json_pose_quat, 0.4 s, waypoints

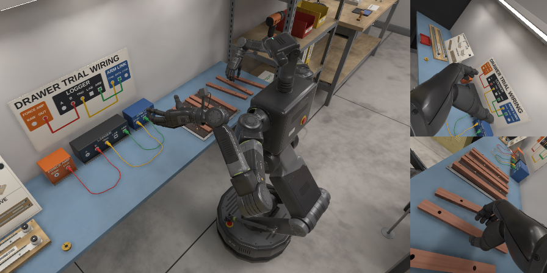R 518 -372 883, -8 0 -100, 1 100 0, 39, tips 15 20 125, 21 73 126, 4 74 126, -13 74 122, -28 77 109. L 257 458 1308, 96 -23 -14, -22 -97 9, 96, tips 15 12 123, 21 -106 124, 4 -106 125, -13 -107 122, -28 -104 102. Base. Camera -418 984 1994, 47 -52 -71, -75 -66 0
{"right": {"position": [0.518, -0.372, 0.883], "rotation": [0.038, -0.004, -0.999, 0.001], "gripper": 0.039, "thumb": [0.015, 0.020, 0.125], "index": [0.021, 0.073, 0.126], "middle": [0.004, 0.074, 0.126], "ring": [-0.013, 0.074, 0.122], "little": [-0.028, 0.077, 0.109]}, "left": {"position": [0.257, 0.458, 1.308], "rotation": [0.107, 0.754, -0.053, 0.646], "gripper": 0.096, "thumb": [0.015, 0.012, 0.123], "index": [0.021, -0.106, 0.124], "middle": [0.004, -0.106, 0.125], "ring": [-0.013, -0.107, 0.122], "little": [-0.028, -0.104, 0.102]}, "base": [0.000, 0.000, 0.000]}

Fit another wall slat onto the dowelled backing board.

{"right": {"position": [0.519, -0.366, 0.836], "rotation": [0.038, 0.000, -0.999, 0.000], "thumb": [0.015, 0.019, 0.125], "ring": [-0.013, 0.074, 0.121]}, "left": {"position": [0.257, 0.456, 1.308], "rotation": [0.107, 0.754, -0.054, 0.646]}}
